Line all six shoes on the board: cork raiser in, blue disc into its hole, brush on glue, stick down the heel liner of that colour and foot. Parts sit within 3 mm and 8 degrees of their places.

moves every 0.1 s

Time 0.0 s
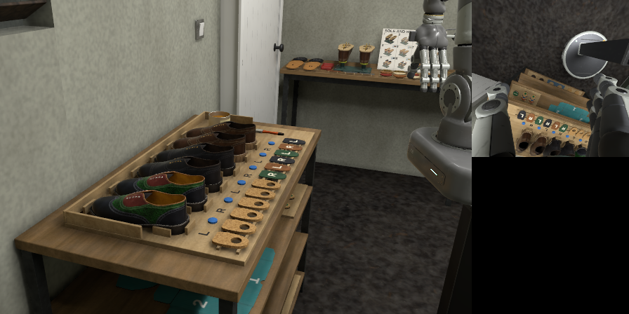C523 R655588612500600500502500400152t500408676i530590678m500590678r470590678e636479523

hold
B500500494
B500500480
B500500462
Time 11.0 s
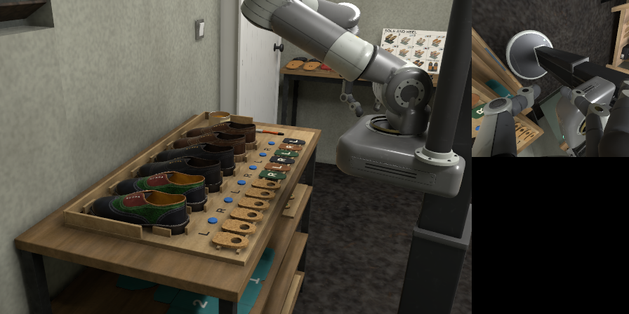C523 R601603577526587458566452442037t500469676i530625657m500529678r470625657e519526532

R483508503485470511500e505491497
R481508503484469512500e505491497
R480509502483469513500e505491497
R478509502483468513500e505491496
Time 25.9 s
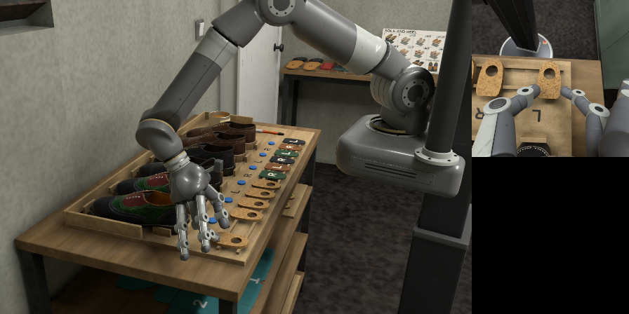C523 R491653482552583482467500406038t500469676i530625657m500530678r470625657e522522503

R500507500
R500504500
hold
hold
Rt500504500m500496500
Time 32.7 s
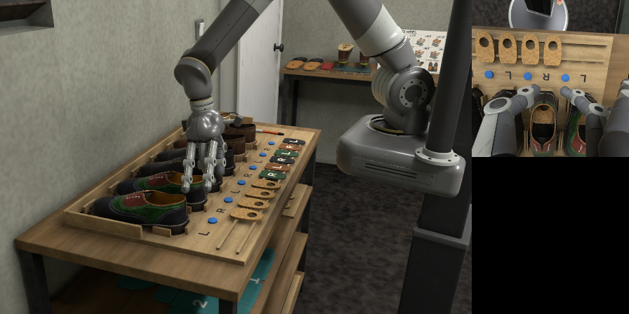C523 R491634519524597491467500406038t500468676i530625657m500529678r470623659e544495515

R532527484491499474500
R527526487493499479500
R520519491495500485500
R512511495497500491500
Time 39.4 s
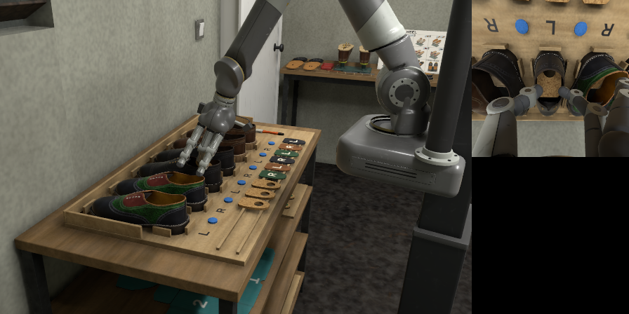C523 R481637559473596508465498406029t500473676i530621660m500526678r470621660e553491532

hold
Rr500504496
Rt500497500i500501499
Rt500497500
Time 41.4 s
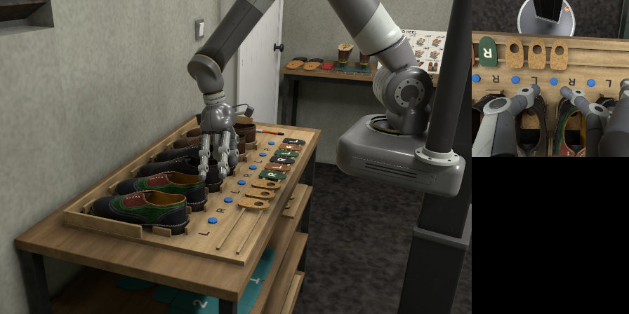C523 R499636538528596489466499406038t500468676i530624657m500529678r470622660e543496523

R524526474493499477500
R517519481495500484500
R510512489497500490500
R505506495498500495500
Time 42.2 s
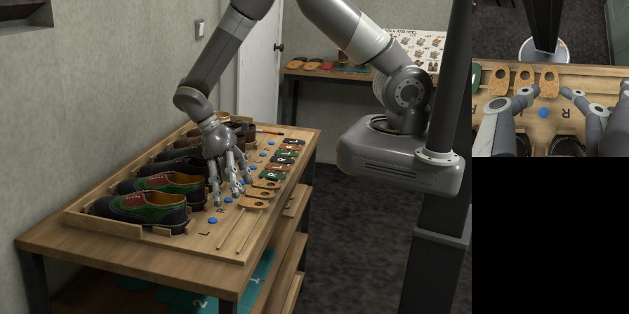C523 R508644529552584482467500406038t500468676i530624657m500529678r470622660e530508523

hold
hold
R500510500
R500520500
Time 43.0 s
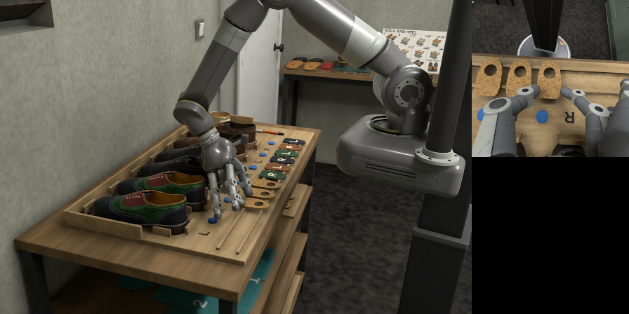C523 R508654529552584482467500406038t500468676i530624657m500529678r470622660e526514525

R500504500
hold
hold
Rt500505500m500495500r500503497
hold
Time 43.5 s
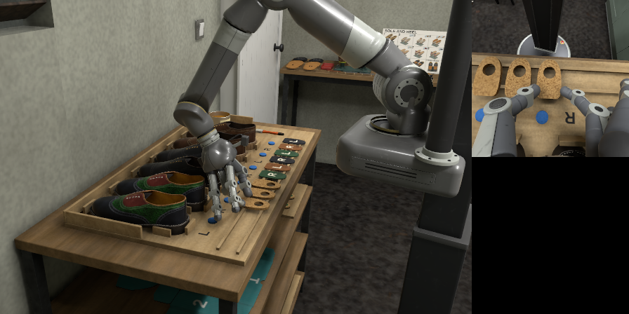C523 R508654529552584482467500406037t500469676i530624657m500529678r470622660e525515525

Rt500505500m500495500
Rt500505500m500495500
Rt500505500m500495500
Rt500501500m500498500
Rt500502499i500497503m500497499r500502498
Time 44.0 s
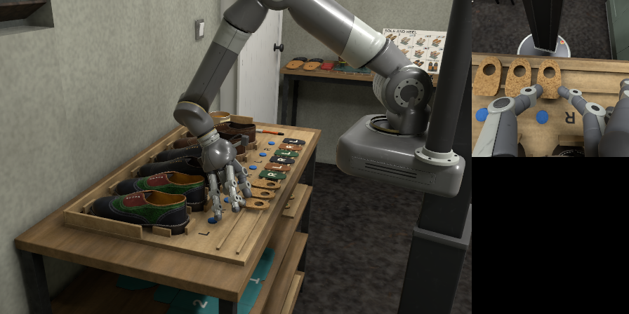C523 R508654529552584482467500406028t500473677i530624657m500524679r470621660e525515525

Ri500495504r500500499
Ri500494505r500499500
Ri500494505
hold
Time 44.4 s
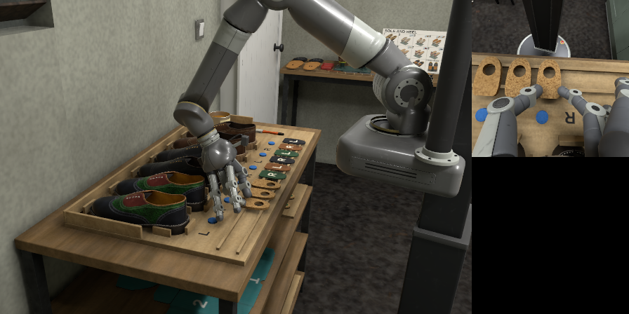C523 R508654529552584482467500406028t500473676i530618662m500524679r470615665e525515525

hold
R500489501500500501500t500503499i500497502m500496498r500504497e506492496
R499478504500500502500i500497502
R497471512502500505500i500497502r500503497
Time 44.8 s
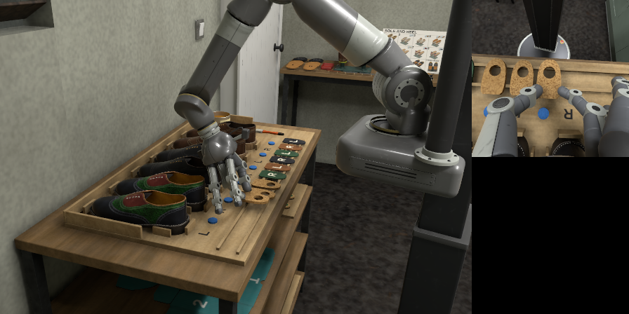C523 R507648530549585482467500406028t500473676i530614665m500525678r470617663e528511524

R494469523503500508500i500498502r500501499
R490464533504500512500
R488460541505500515500i500498501r500496502
R488457544506500517500i500500499m500495499r500496503
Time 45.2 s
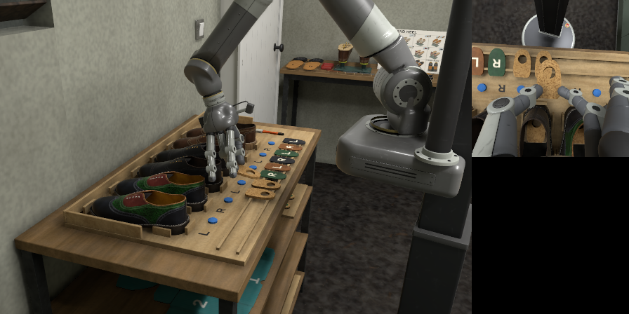C523 R502632546531594489467499406028t500473676i530612667m500525678r470615665e542498526

R487457545507500517500
R487459545507500517500i500501500r500498502
R486463546506500518500
R486474549507500519500
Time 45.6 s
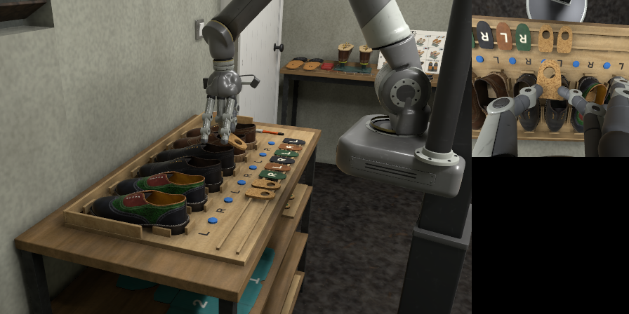C523 R496615567504600498467500406028t500473676i530614666m500524678r470613667e559487529

R485487552507500520500i500499500r500500499
R486504547507500518500i500502498r500501499e507498511
R488515539506500515500i500502498r500500499e498503513
R491515527504500511500i500499500e497504512
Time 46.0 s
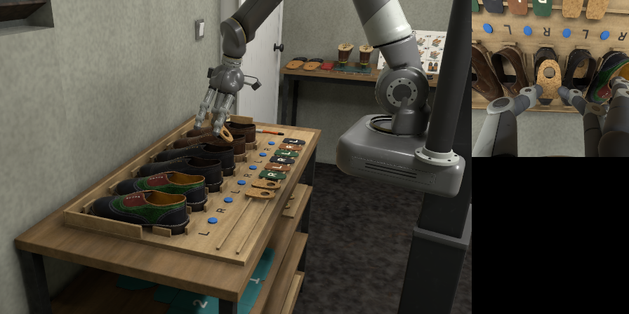C523 R490617586480598507467500406028t500473676i530614665m500524678r470612666e563485534

R496510516503500507500
R499506506502500504500
R499502501
hold
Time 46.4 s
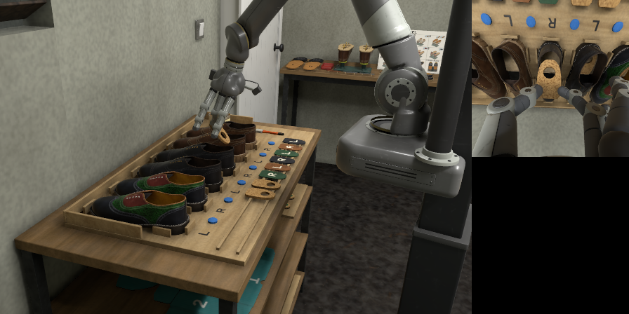C523 R489619589476597509467500406028t500473676i530612666m500524678r470612666e563486537

hold
hold
R499510499499500499500
R498520499499500498500
R499526500499500497500
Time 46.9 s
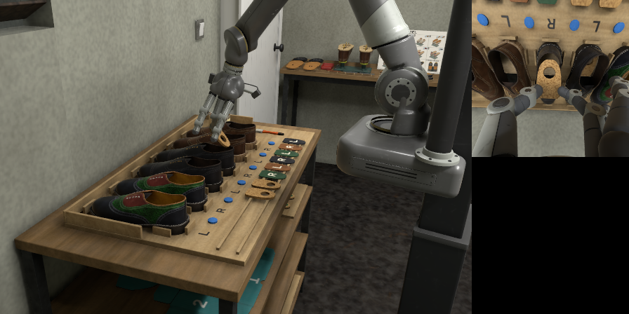C523 R488623588477597508467500406028t500473676i530612666m500524678r470612666e560488538

R501527499
R503524499
R504519499
R503513499
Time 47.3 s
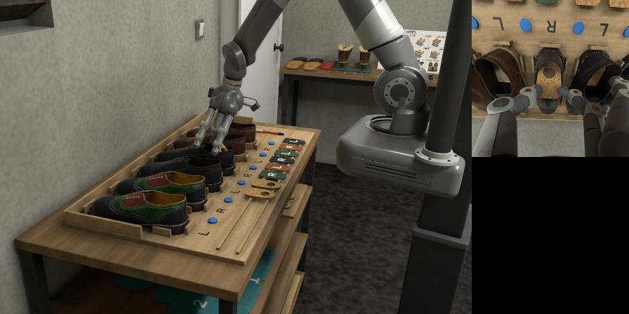C523 R489634588479597508467500406028t500473676i530612666m500524678r470612666e555492542

R503510499
R502506499
R502504499
hold
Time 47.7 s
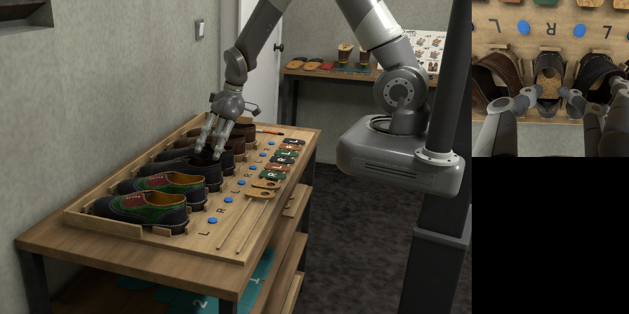C523 R490637588479597508467500406028t500473676i530612666m500524678r470612666e554493543

R500501500r500500501
Rt500502499i500503498m500497499r500503498
Rt500499499i500508495m500500499r500508495
Rt500497500i500510493m500503500r500511491
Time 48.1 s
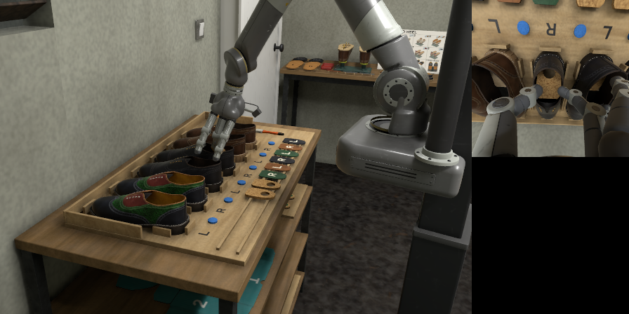C523 R490637588479597508467500406028t500473676i530615664m500524678r470615664e554493544

Ri500510492
Rr500504496
Rr500505496
Ri500501499
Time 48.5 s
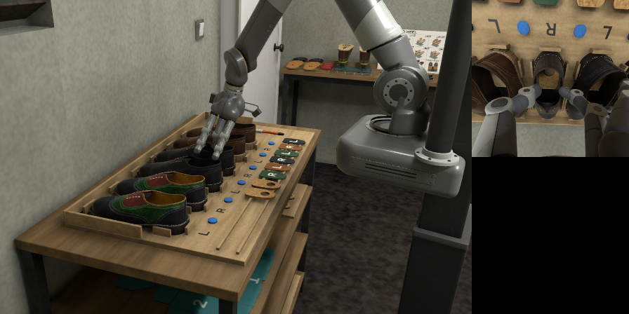C523 R490637588479597508467500406033t500471676i530625657m500527678r470621661e554493544

hold
hold
hold
hold
R501489499
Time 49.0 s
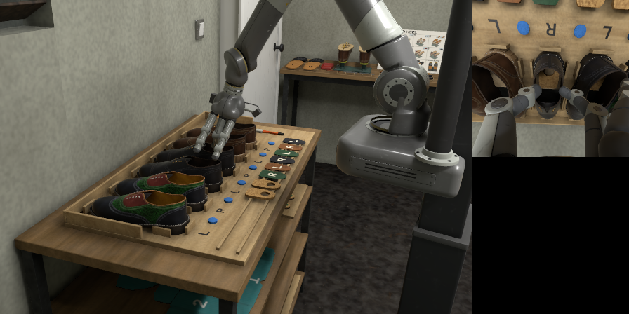C523 R490637588479597508467500406033t500471676i530624657m500527678r470625657e554493544

R502480497499500498500t500498500m500502500
R506481488498500494500
R511488478496500488500t500498500m500502500
R516495467494500482500
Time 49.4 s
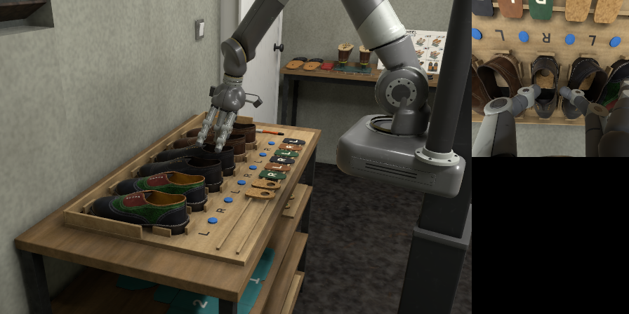C523 R493630582487599504467500406036t500469676i530624657m500529678r470625657e556490538

R520501460493500478500e482506480
R522508457492500477500e476512483
R522513456492500477500
R522520457492500477500
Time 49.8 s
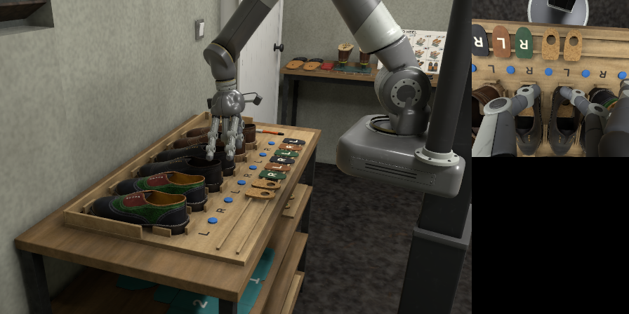C523 R503632564519598493467500406037t500469676i530625657m500529678r470625657e547494531

R520524458492500477500
R518524463493500480500
R515520471495500484500
R511514480496500489500
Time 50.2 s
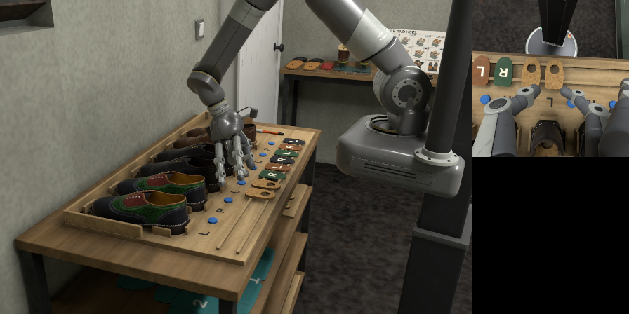C523 R511642548546587485467501406037t500469676i530625657m500529678r470625657e534505528

R507509488497500494500
R503504495
R501501499499500499500
hold
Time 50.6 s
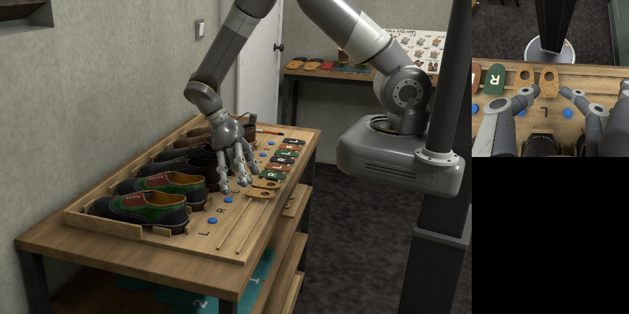C523 R513644545551584482467500405037t500469676i530625657m500529678r470625657e531508529

hold
hold
hold
R501510500
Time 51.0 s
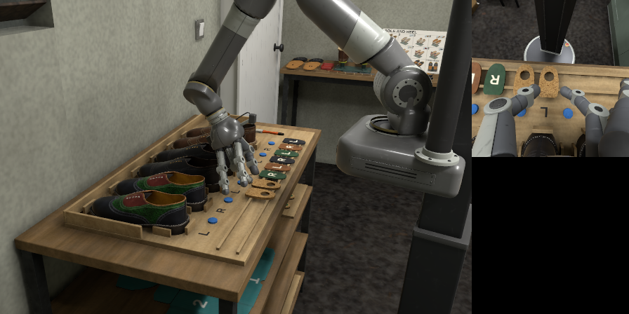C523 R513644545551584482467500406037t500469676i530625657m500529678r470625657e531508529

R500520500
R500522500
R500518500e490511499
R500512500
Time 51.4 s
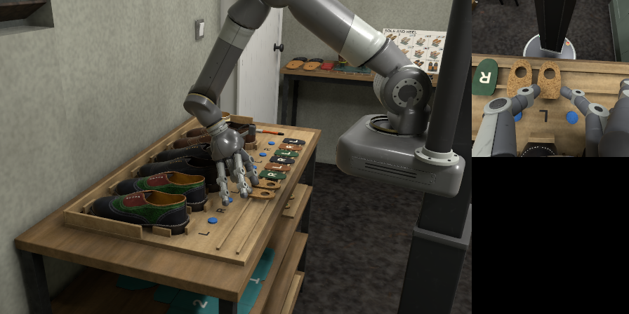C523 R513653545552584482467500406037t500469676i530625657m500529678r470625657e527514529

R500508500
R500504500
hold
hold
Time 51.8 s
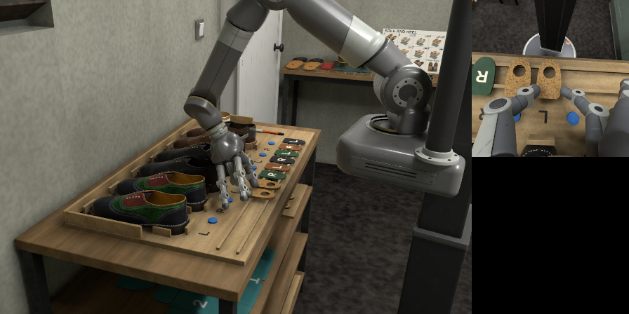C523 R513655545552584482467500406037t500469676i530625657m500529678r470625657e526515529

R500500500t500505500m500495500
hold
Rt500505500m500495500
Rt500505500m500499500
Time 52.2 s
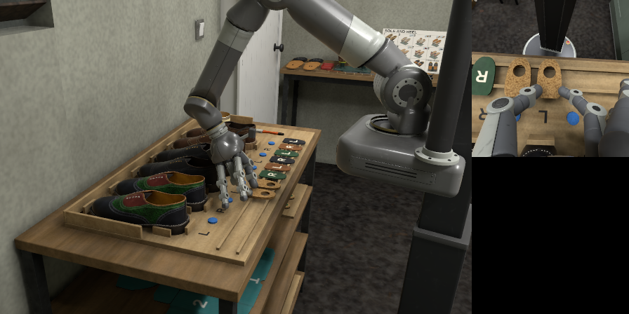C523 R513655545551584482467500406028t500473676i530625657m500525678r470625657e526515529

Rt500505500
Rt500502500
Ri500498502m500495499r500498502
Rt500501499i500495504r500496503
Ri500494505r500496504
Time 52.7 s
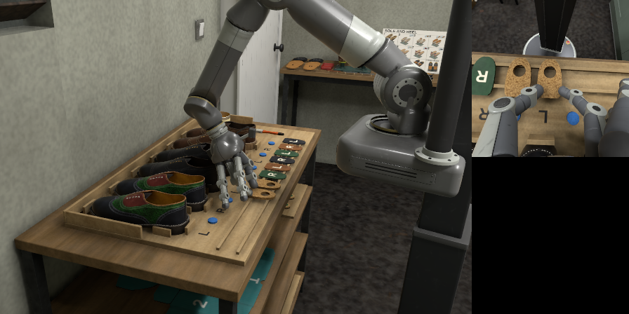C523 R513655545551584482467500406028t500475676i530623658m500526679r470624658e526515529

Ri500494505r500496503
Ri500496503r500495504
Ri500497502
hold
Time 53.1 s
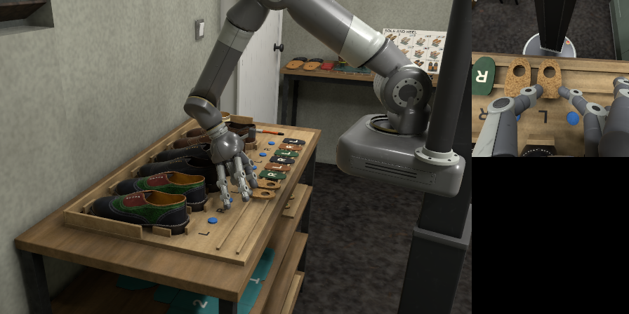C523 R513655545551584482467500406028t500474676i530616663m500525679r470618663e526515529

R500495501i500498501m500495498r500497502
R500485501t500503499i500498502r500496503
R499478507501500502500i500497502
R497475517502500506500r500497502
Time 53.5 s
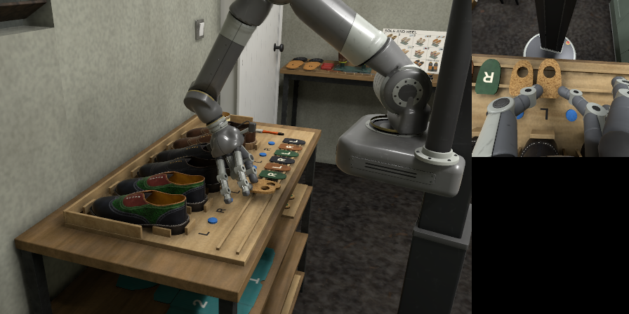C523 R513649546550585483467500405028t500474676i530614665m500525678r470614665e529511529

R496472529503500509500i500498502
R494469539504500512500
R492467546505501514500
R492467548505501515500
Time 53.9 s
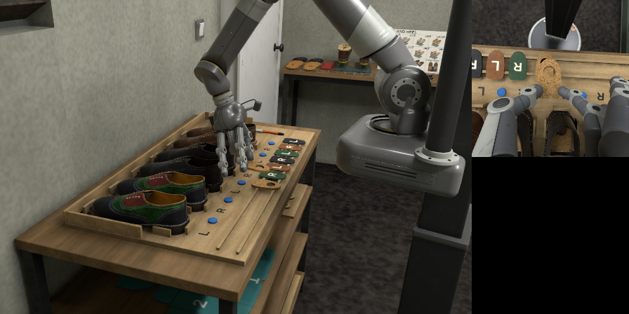C523 R510636562534593488467500406028t500474676i530613667m500525678r470612667e541499533

R491466549506500515500i500501499e531478505
R492466549506500515500
R492468548506500515500
R492471550506500516500i500499500
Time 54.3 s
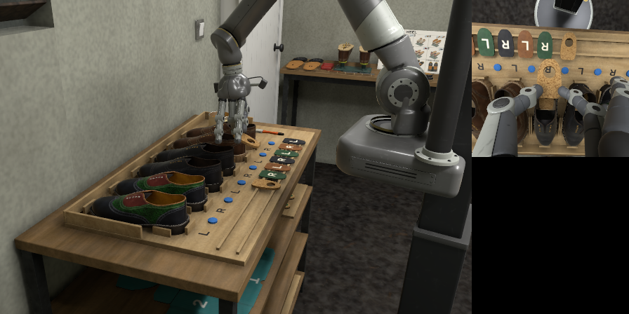C523 R506621584512599496466500406028t500474676i530614666m500525678r470612667e555490536

R491479553506500516500
R490491554506500517500
R490501551506499516500
R493507544506500514500
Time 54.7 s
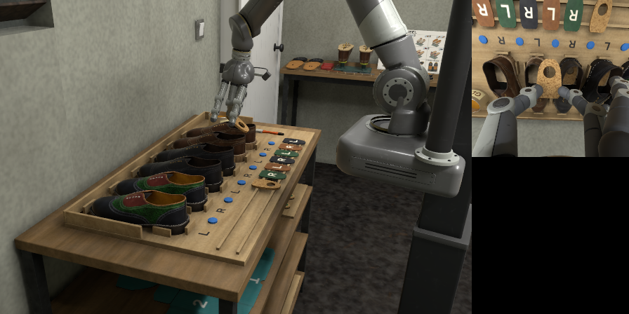C523 R501616607488599504467500406028t500474676i530612666m500525678r470612666e561489544

R495509533504500511500
R496507520503500508500
R497504511502500505500
R499502503
